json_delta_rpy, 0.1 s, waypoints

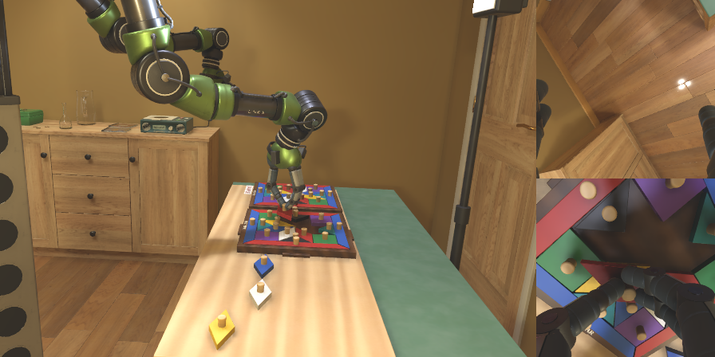R 463 -332 84, 1 -11 -99, 16 -98 11, 2, tips 0 -9 145, 12 5 145, -12 14 147. L 728 220 255, 48 0 -88, -88 0 -48, 126, tips 0 75 145, 12 -74 147, -12 -74 147. Base. Camera -350 -1049 427, 70 67 -25, 70 -71 4

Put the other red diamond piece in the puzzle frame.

{"right": {"position": {"x": 27.0, "y": 9.6, "z": -20.0}, "rotation": {"roll": 0.2, "pitch": -0.4, "yaw": 3.0}, "grip": 0.00, "thumb": {"thumb_x": 0.0, "thumb_y": 3.1, "thumb_z": -1.0}, "index": {"index_x": 0.0, "index_y": 0.3, "index_z": 0.7}, "middle": {"middle_x": 0.0, "middle_y": -5.9, "middle_z": -1.9}}, "left": {"position": {"x": -0.4, "y": 0.0, "z": 0.2}, "rotation": {"roll": -0.1, "pitch": -0.1, "yaw": 0.0}}, "base": {"forward": 0.2, "left": 0.4, "turn_left": 0.0}}
